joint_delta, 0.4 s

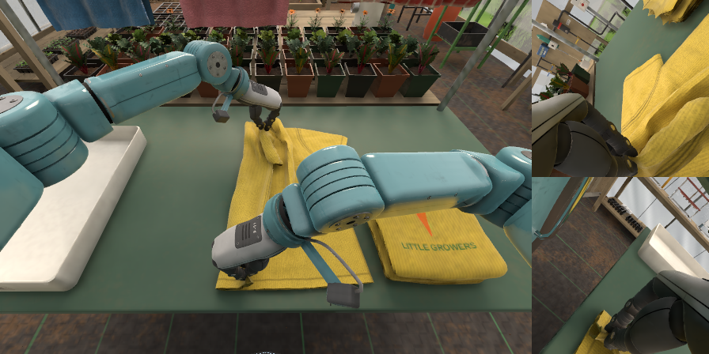R joints 84 24 -79 133 69 -68 16, 316 33 60, 0 0 -100, -1 100 0, 0, tips 15 42 125, 21 50 126, 2 47 125. L joints 98 14 -85 60 94 -49 -36, 680 2 71, 25 0 -97, -27 96 -7, 0, tips 14 -38 125, 22 -49 125, 5 -49 127. Torso joints 188. Base. Head 0 50. Camera 198 0 436, 64 0 -77, 0 -100 0

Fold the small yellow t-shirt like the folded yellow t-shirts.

R506484503494502494510500t505535483i497477488m503490494 L507512506509505489498500t506464482i496522488m500513492 B500500500 E500500
